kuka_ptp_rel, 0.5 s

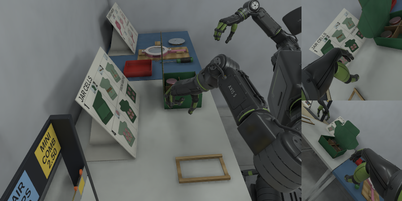R joints 130 110 -87 112 126 -79 -27, 311 -409 1005, 33 27 -90, 69 58 43, 54, tips 15 12 124, 24 81 125, 6 82 125, -10 41 66, -21 39 60. L joints 126 60 -96 127 82 -72 56, 431 177 971, 14 -3 -99, -96 25 -15, 54, tips 15 -12 125, 24 -81 126, 6 -82 126, -10 -40 66, -21 -39 60. Torso joints 234. Base. Camera 325 840 1453, 26 -79 -56, -96 -26 -7

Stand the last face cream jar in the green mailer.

L: GRIP(54.4)
SET_base({forward 14.0, left 34.5, turn_left -7.81})
